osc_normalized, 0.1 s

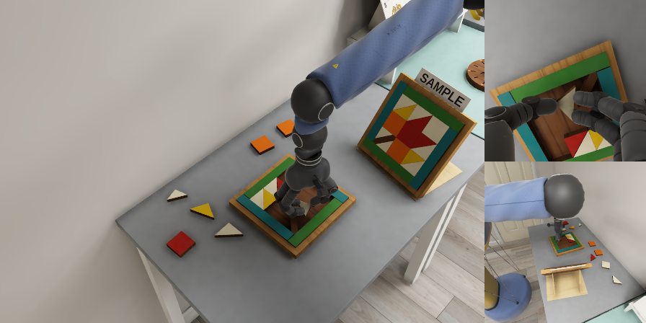R 660 -117 54, -2 0 -100, 42 91 0, 21, tips 0 -23 159, 15 21 160, -15 21 160. Base. Camera 203 460 1045, 52 -43 -74, -68 -73 -6

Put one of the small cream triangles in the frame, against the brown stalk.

[-0.020, 0.042, -0.028, -0.003, -0.001, -0.141, 0.91, 0.000, 0.000, 0.000, 0.000, 0.000, 0.000, 0.000, 0.000, 0.000, 0.000, 0.000, 0.000]
